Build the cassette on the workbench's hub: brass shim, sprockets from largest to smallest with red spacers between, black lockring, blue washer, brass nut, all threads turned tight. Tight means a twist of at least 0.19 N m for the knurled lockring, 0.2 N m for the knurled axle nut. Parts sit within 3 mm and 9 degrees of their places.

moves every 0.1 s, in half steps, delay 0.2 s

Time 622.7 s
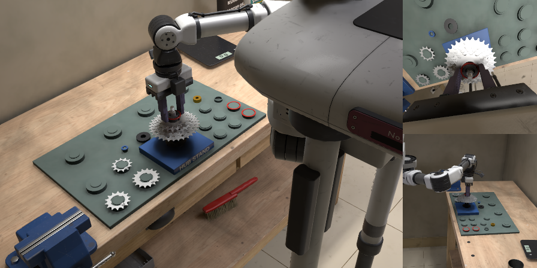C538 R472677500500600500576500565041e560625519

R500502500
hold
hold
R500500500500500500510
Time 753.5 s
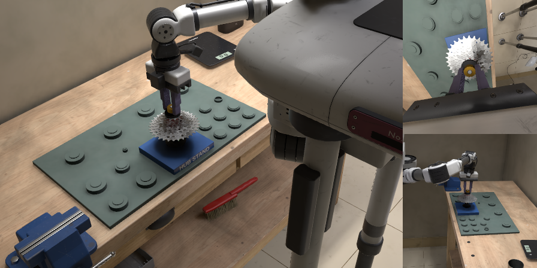C538 R472673500500600500573500431025e560614516

R501500502500524500500
R501500502500516500500
R500500500500510500500
hold
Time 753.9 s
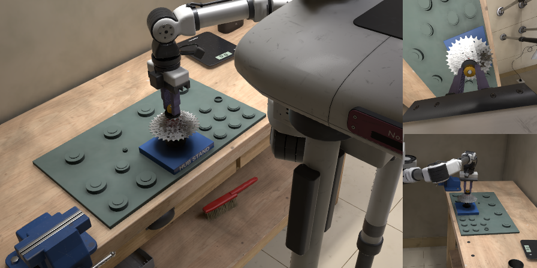C538 R472673500500600500563500422024e561613515

hold
R498500501500502500511
hold
hold
hold
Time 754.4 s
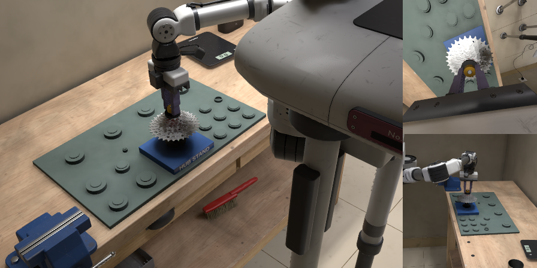C538 R472673500500600500561500421024e561613515

R502500499500494500500
R502500499500462500500
R500500500500426500500e497522508
R500500500502408499500
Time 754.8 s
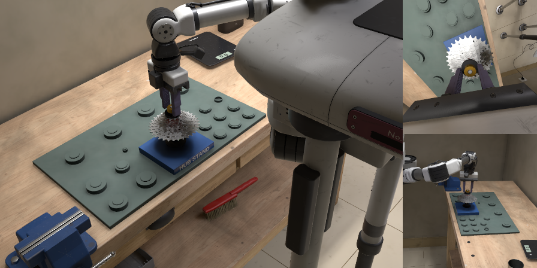C538 R472673500500600500562500421035e560613515

R500500500503406501500
R500500500500406500500
R500500500500404500500e493532509
R500500500500404500500
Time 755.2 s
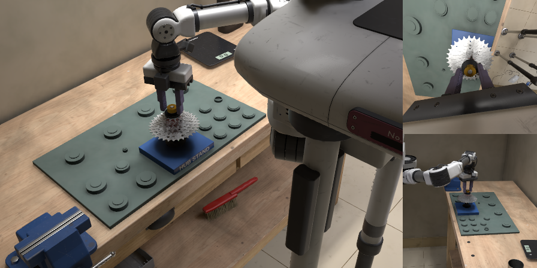C538 R472673500500600500598500479035e560622518

R500500500500412500500
R500500500500444500500
hold
R500500500
